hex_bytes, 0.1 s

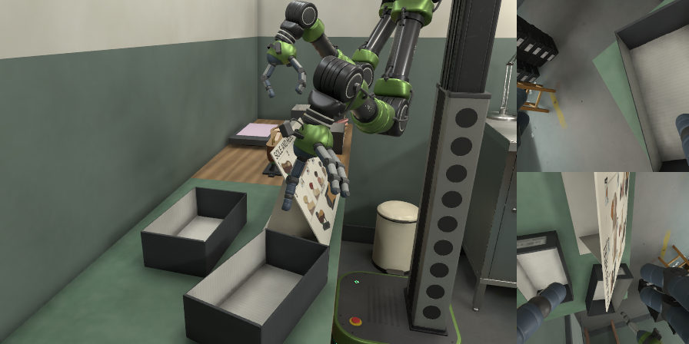R 79 176 1198, 8 89 -46, 95 -21 -23, 65, tips 0 -42 145, 12 41 146, -12 40 146. L 100 301 696, -6 76 -64, -57 50 65, 126, tips 0 75 145, 12 -74 146, -12 -74 147. Base. Camera 552, 0 34 94, 100 0 0

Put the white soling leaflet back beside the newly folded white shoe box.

done
